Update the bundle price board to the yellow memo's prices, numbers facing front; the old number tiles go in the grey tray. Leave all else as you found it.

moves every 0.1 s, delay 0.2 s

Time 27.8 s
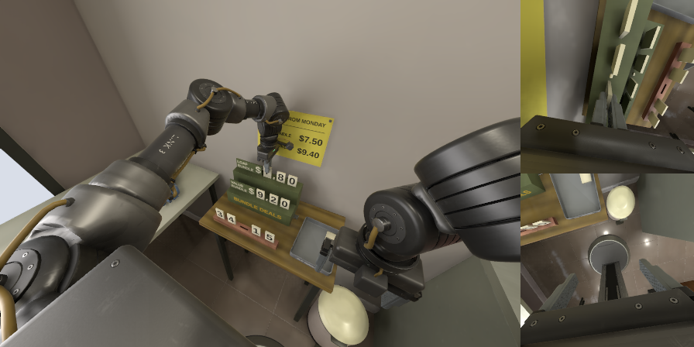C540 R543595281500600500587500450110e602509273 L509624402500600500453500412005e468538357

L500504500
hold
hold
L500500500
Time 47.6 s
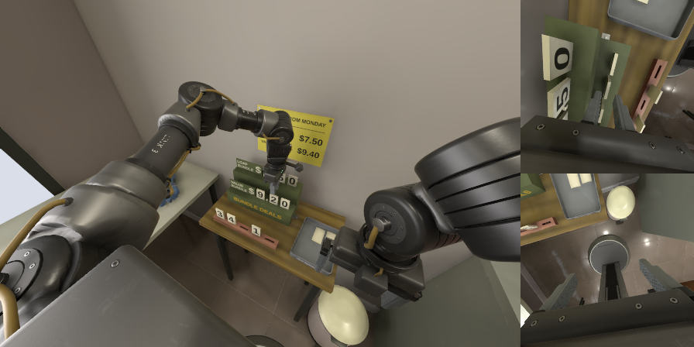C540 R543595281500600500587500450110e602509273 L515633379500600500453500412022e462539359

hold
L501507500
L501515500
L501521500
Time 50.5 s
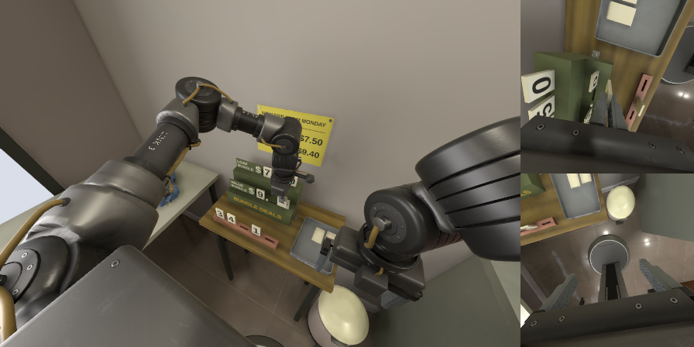C540 R543595281500600500587500450110e602509273 L527630361509598518453520414005e466537358

L534518489515501491500
L533522491515502492500
L533524492514502492500
L530526494513501492500
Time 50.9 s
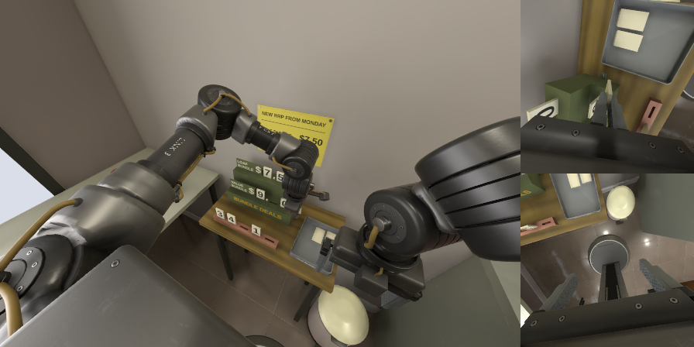C540 R543595281500600500587500450110e602509273 L541638357521590537455543421005e480543355

L527525496512501493500
L520522498509501495500
L512518499506501497500
L505510500503500498500
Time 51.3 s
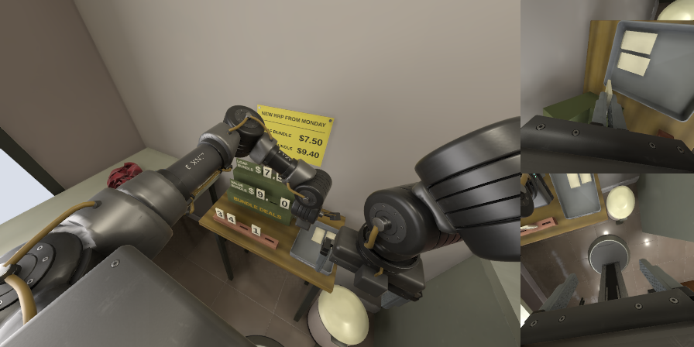C540 R543595281500600500587500450110e602509273 L551647355529582549458557429005e491554350

hold
L500500500
hold
hold
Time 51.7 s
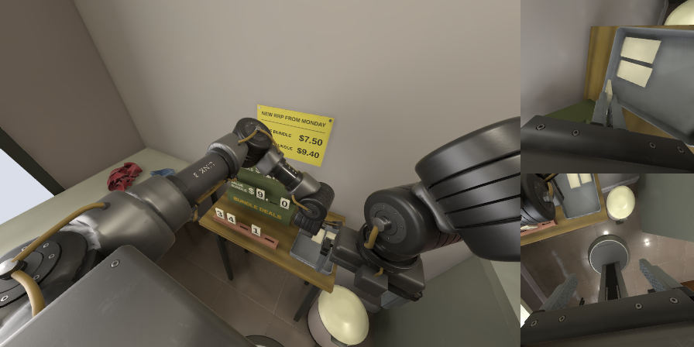C540 R543595281500600500587500450110e602509273 L553650355531579552460561432005e492557349

L500506500501500500500e503503499
L499512500e503507499
L499516499e503510498
L500515500
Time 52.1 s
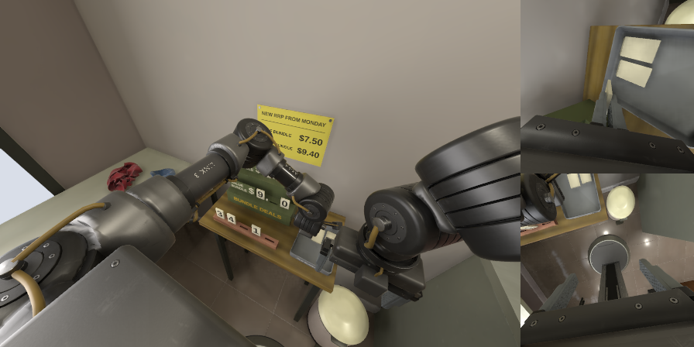C540 R543595281500600500587500450110e602509273 L553653355531579553460561432005e493558349

L500514500
L500513500500500500540
L500508499500500500540
L500503499500501500540
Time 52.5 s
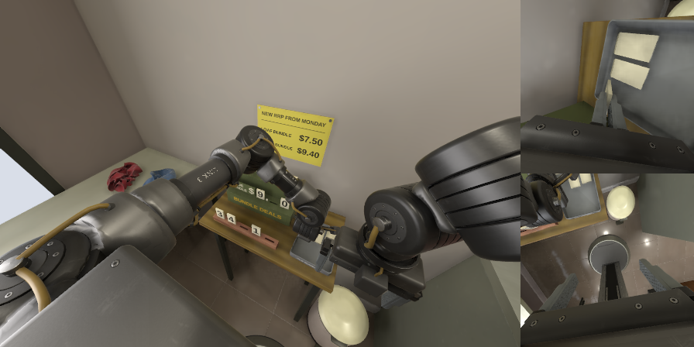C540 R543595281500600500587500450110e602509273 L553658355531579553460561432005e494563348

L500500500500501500540
L499499500500500500528
hold
L500500500
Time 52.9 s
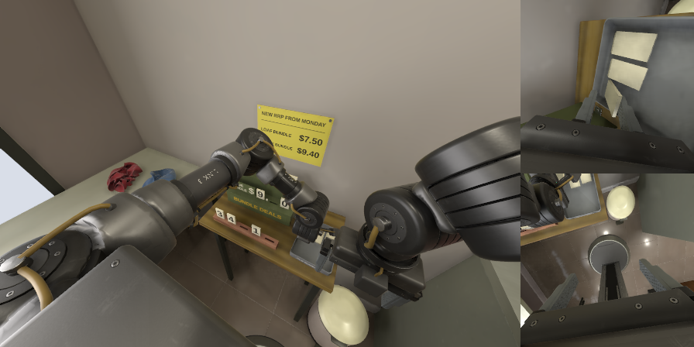C540 R543595281500600500587500450110e602509273 L553659355531579553460561432050e493563348

hold
L500500500
hold
hold
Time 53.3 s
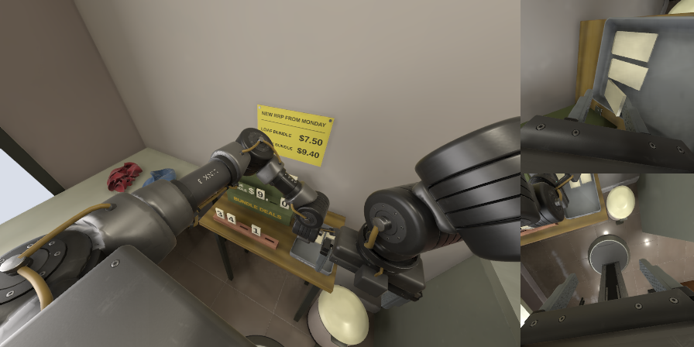C540 R543595281500600500587500450110e602509273 L553659355531579553460561432050e493563348

L497502494
L493504489
L491505485
L491503485
L493496487
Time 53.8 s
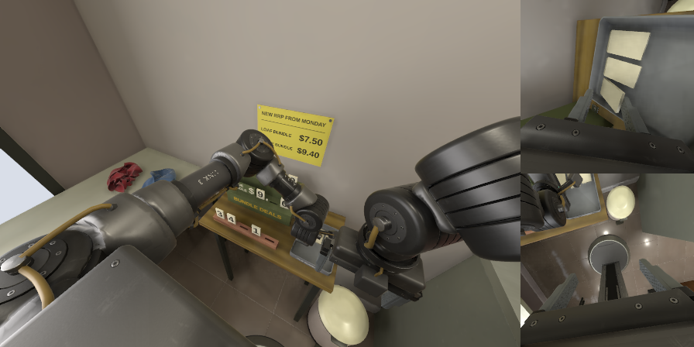C540 R543595281500600500587500450110e602509273 L550661350531579553460561432050e493565348

L493489491
L490484495498500501500e497485503
L483483500496499502472e490479508
L471483506493499504500e474477516
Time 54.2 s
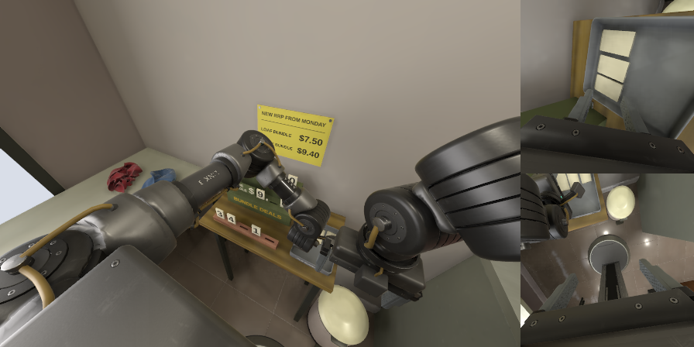C540 R543595281500600500587500450110e602509273 L547657347531579552459561432050e493563348

L459483510491499506500
L451486512489499507500
L448488512488499507500
L448490511487499507500e443483517
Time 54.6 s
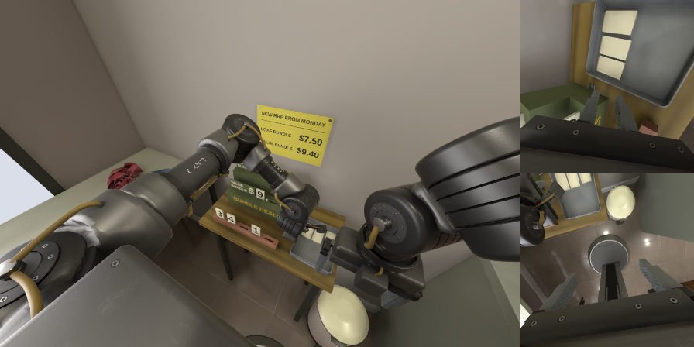C540 R543595281500600500587500450110e602509273 L533651350524587543456550425022e480554355

L449491510487499507500e443483512
L448492510487499507500e444484508
L447492510487499507500
L446493509488499507500
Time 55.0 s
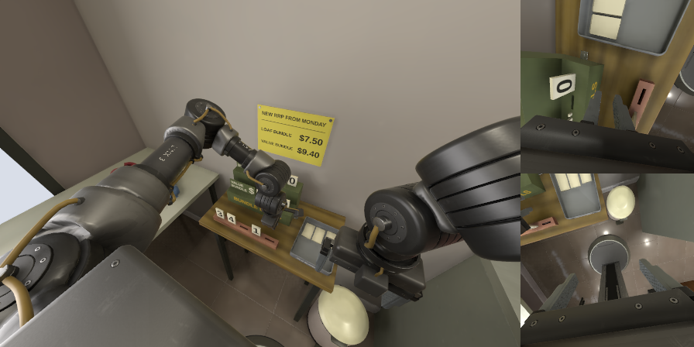C540 R543595281500600500587500450110e602509273 L512647355515595528454532417022e457547361

L445494509488499507500
L445495509489499506500
L445496509490498505500
L448498508491499505500e457495491
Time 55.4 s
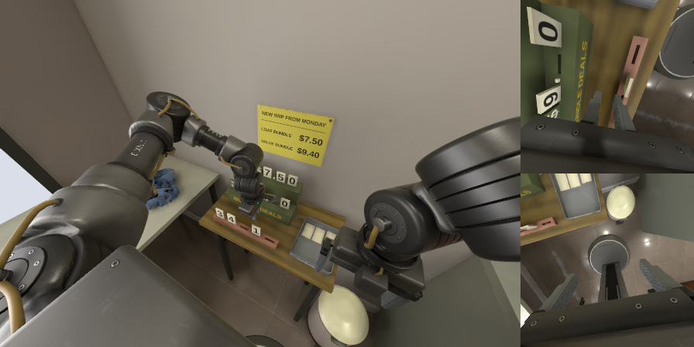C540 R543595281500600500587500450110e602509273 L490644358506599512453513413022e434544360

L453499507493499504500e463501491
L466502505495500503500e471508493
L478504503497500502500e481510495
L489505502498500502500
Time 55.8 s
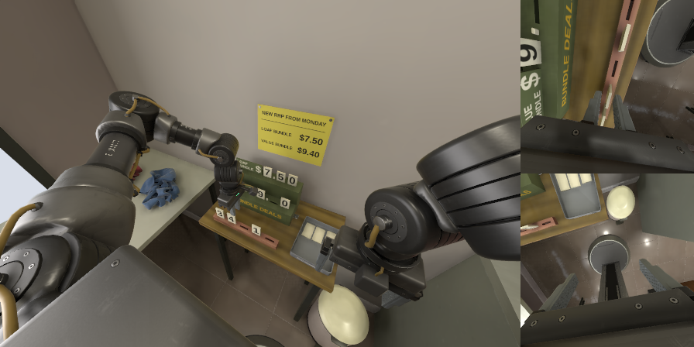C540 R543595281500600500587500450110e602509273 L471645362501600501453501412022e418545357

hold
hold
hold
hold
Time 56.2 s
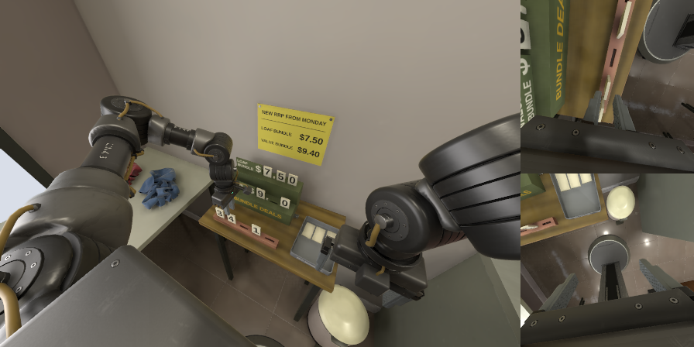C540 R543594281500600500587500450110e602508272 L469644362500600500453500412022e416545356

L501507500
L501514500
L501520500
L501522500500500499492
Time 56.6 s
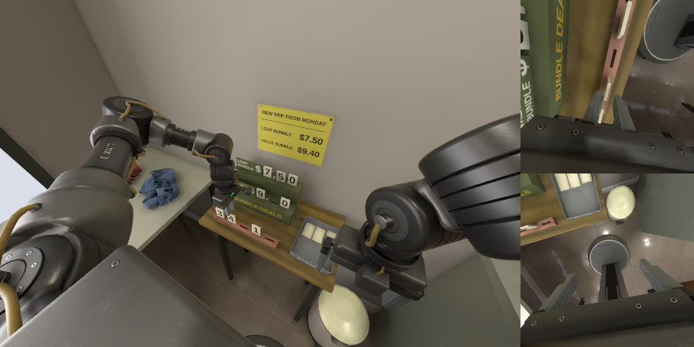C540 R543594281500600500587500450110e602508273 L469647362499600500453500412022e417547357

L501521500
L500517499
L500510500
hold
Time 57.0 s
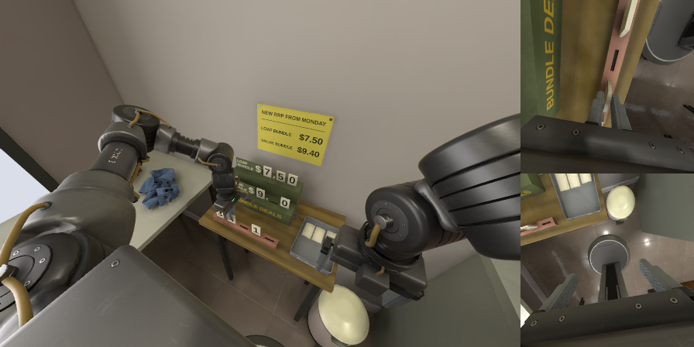C540 R543594281500600500587500450110e602508272 L470655362500600500453500412014e418552357

hold
L500499499500499500492
hold
hold
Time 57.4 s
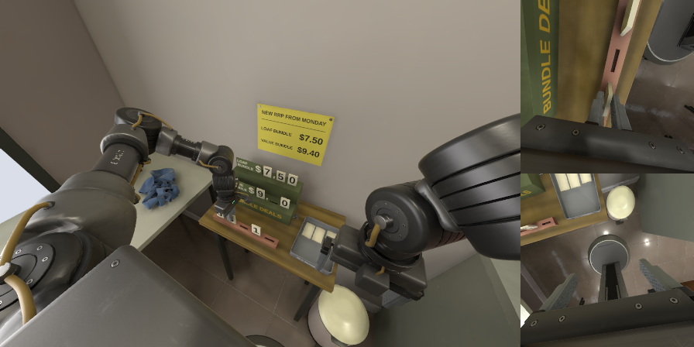C540 R543594281500600500587500450110e602508273 L469656362500600500454500411005e418553357

hold
L500492500
L500483500
L501477500
L502477500
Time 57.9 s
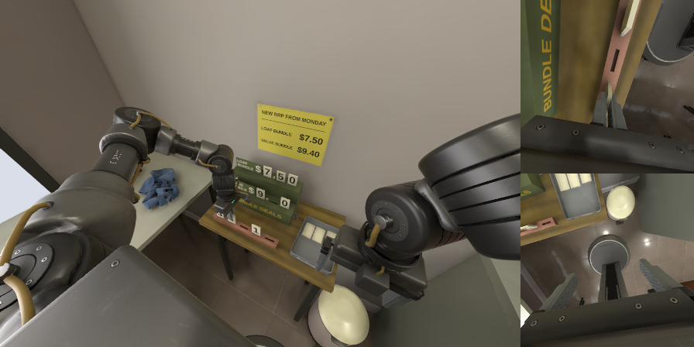C540 R543594281500600500587500450110e602508272 L469653362500600500454500411005e418551357

L509480502e507485501
L518484506
L530486510
L540485513
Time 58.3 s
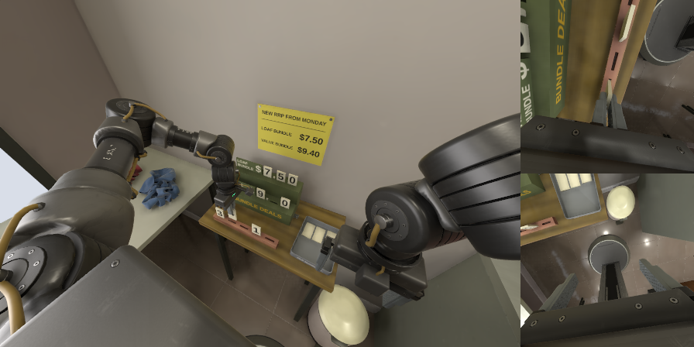C540 R543594281500600500587500450110e602508272 L474644363500600500454500411005e420545357

L547483514
L549482515
L549481516
L548481518
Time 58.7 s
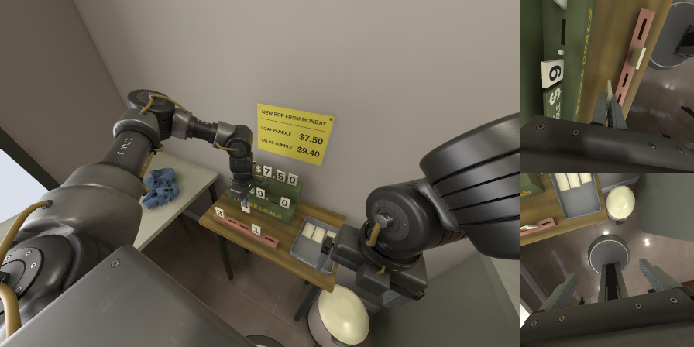C540 R543594281500600500587500450110e602508272 L490638368500600500454500411005e436542360

L546483519501501500500
L541488518e545491497
L532496515
L523503511
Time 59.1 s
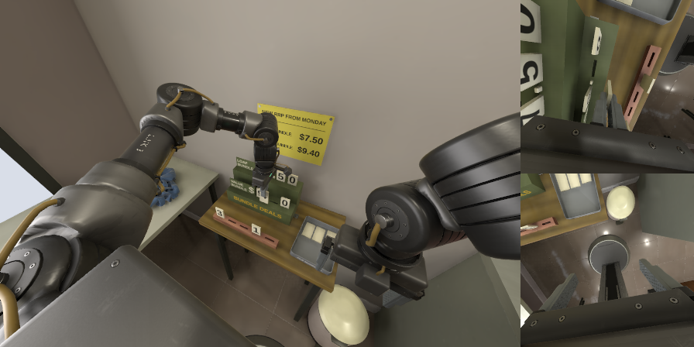C540 R543594281500600500587500450110e602509272 L510632376500600500453500412005e454539360

L513511507
L506513504
L502510502
L501504500
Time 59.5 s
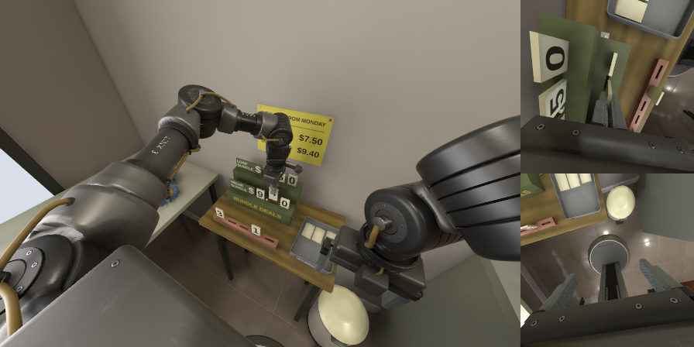C540 R543595281500600500587500450110e602509273 L515635379500600500453500412005e462542359

hold
hold
hold
L500501500
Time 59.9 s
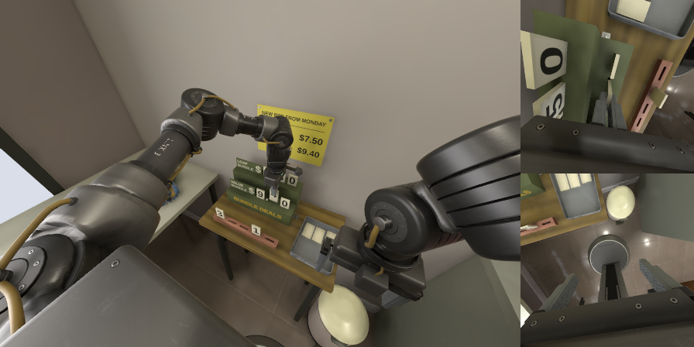C540 R543595281500600500587500450110e602509273 L515637379500600500453500412005e462542359

L500503500500499500500
L500505499499499499500
L500506499
L500506499
L500506500
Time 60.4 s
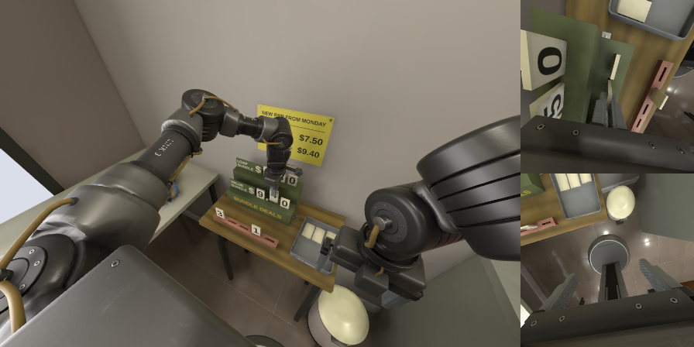C540 R543595281500600500587500450110e602509273 L515638379501600499454500411005e462544360

L500506500
L500506500
L500506500
L500506500
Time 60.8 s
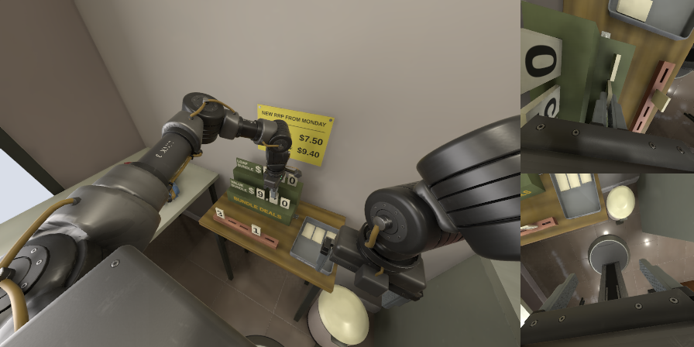C540 R543595281500600500587500450110e602509273 L515640379501600499454500411005e462546360

L500506500
L500506499
L500506500
L500505500
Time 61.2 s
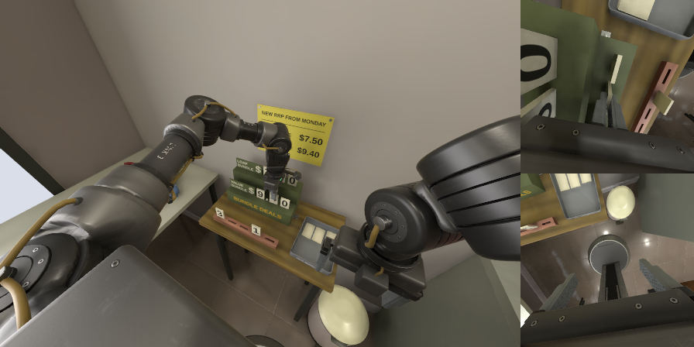C540 R543595281500600500587500450110e602509273 L515643379501600500454500411005e463547360

hold
hold
L500501499500500500517
hold
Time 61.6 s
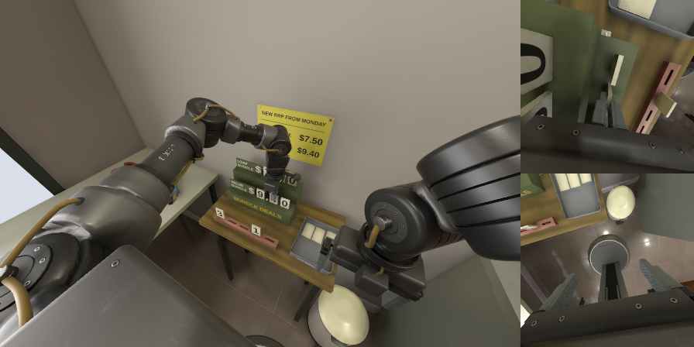C540 R543595281500600500587500450110e602509273 L515644379501600500454500411005e463548360

hold
hold
L500496500
L500488500
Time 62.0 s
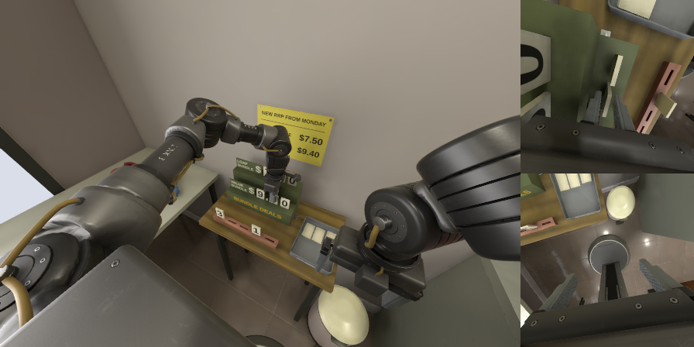C540 R543595281500600500587500450110e602509273 L515645379501600500454500411022e463548360

L500480500
L500475500
L497476499
L491479497
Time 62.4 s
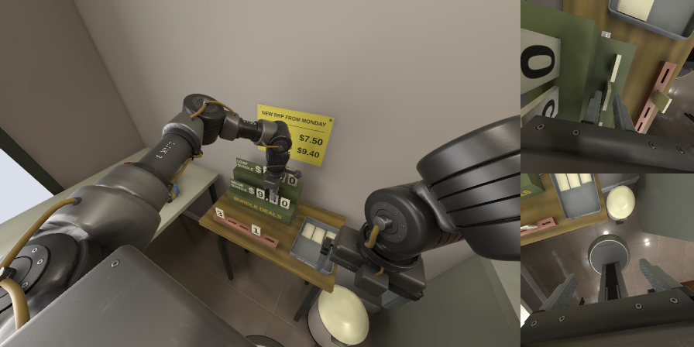C540 R543595281500600500587500450110e602509273 L515637379501600500454500411022e462544360

L482482494500500500540
L472480490500500500540
L462477487500500500540e460479499
L457475485500500500540e455479497
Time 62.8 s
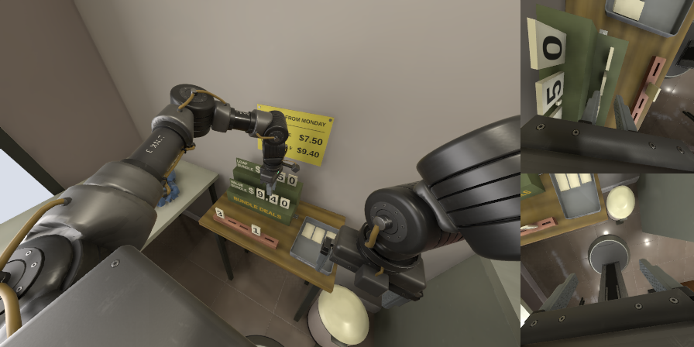C540 R543595281500600500587500450110e602509273 L509630377501600500454500411040e453539360

L455475484499500500540e452482495
L454475484499500501540e453478491
L455476484499500501526e455477488
L457479485e456483487
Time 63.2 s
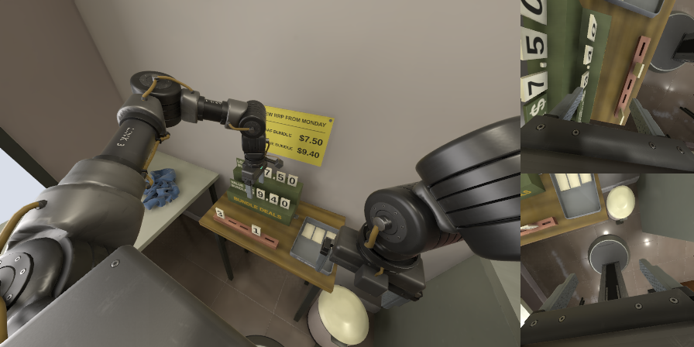C540 R543595281500600500587500450110e602509273 L489619370501600500454500411105e435531358

L463483487
L472489490500500500500
L482495493
L492499497
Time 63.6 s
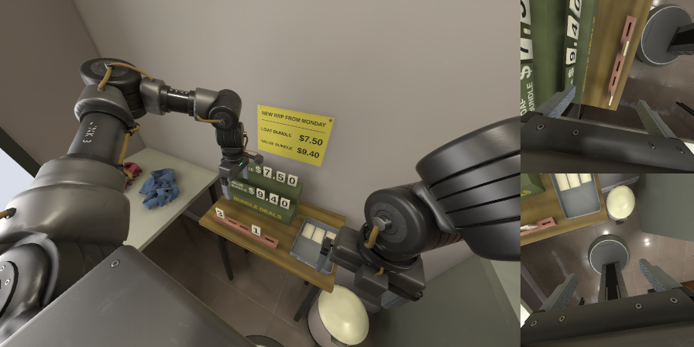C540 R543595281500600500587500450110e602509273 L477613366501600500454500411110e419526353

hold
hold
hold
hold
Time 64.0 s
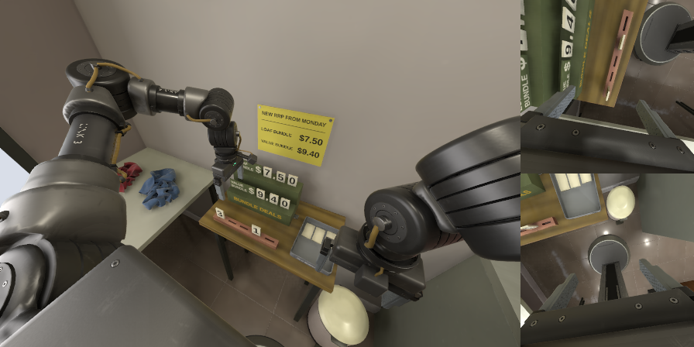C540 R543595281500600500587500450110e602509273 L474613365501600500454500411110e417526352

hold
hold
hold
hold
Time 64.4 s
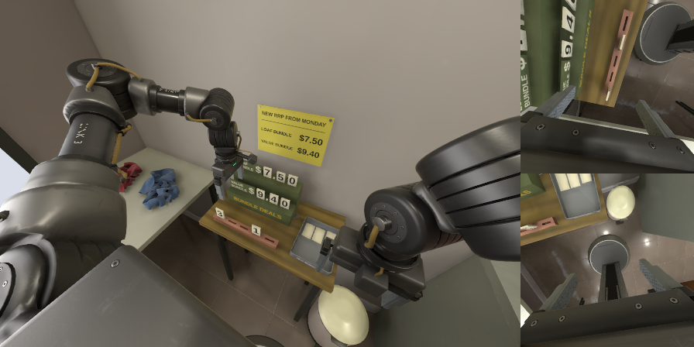C540 R543595281500600500587500450110e602509273 L474613365501600500454500411110e417526353

hold
hold
hold
hold
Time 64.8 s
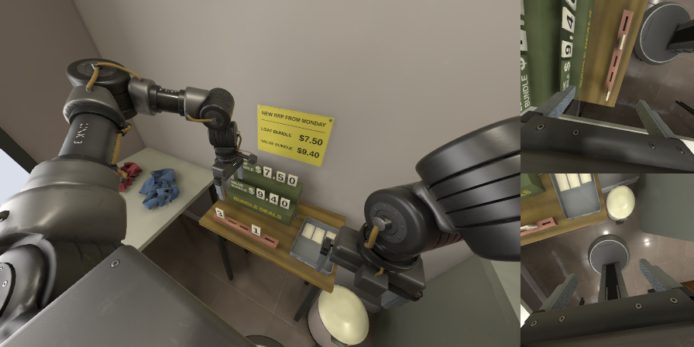C540 R543595281500600500587500450110e602509273 L474613365501600500454500411110e417526353

done
